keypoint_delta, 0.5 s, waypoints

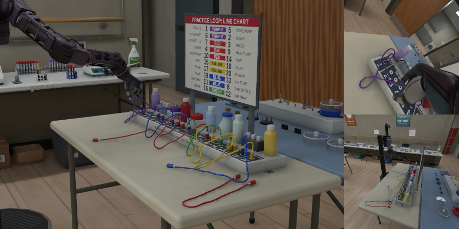R -174 400 2074, 10 99 -12, 72 1 69, 11, tips 12 22 105, 13 55 105, 6 37 62, -8 34 55, -18 33 50. Base. Camera 526, 0 22 97, 100 0 0

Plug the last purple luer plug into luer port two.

R521527544548478449522492473t500500499i500500500m500500500r500500500l500500500 B500500500
